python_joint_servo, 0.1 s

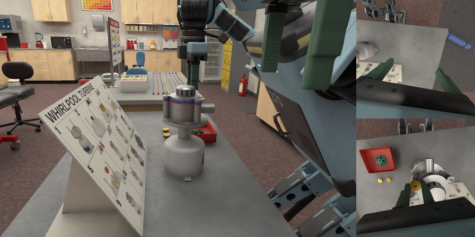R joints 158 13 -103 107 124 -77 71, 390 3 251, 0 1 -100, -26 96 1, 27. L joints 60 121 1 122 131 -100 28, 295 418 348, 0 0 -100, 0 100 0, 110. Torso joints 346. Base. Camera 408 682 375, 3 -95 -32, -100 -4 1
right.servo_j([2.762, 0.230, -1.801, 1.873, 2.164, -1.340, 1.234])
right.gripper.move(0.027)
left.servo_j([1.040, 2.109, 0.021, 2.125, 2.281, -1.749, 0.489])
left.gripper.move(0.110)
torso.move(0.346)
base.move(0.000, 0.000, 0.000)

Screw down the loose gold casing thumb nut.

right.servo_j([2.791, 0.227, -1.832, 1.875, 2.193, -1.315, 1.658])
right.gripper.move(0.016)
left.servo_j([1.039, 2.110, 0.022, 2.126, 2.281, -1.749, 0.490])
